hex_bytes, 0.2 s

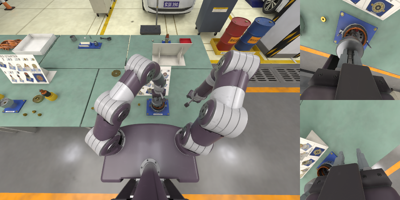R 327 698 386, 15 92 37, 81 10 -58, 41. L 59 716 388, -1 100 -1, 98 1 17, 20. Base. Head 0 62. Camera 918, 0 88 47, 100 0 0

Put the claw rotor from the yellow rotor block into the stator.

80080080080080080091188C8A38D1800800800FEF800800800800800
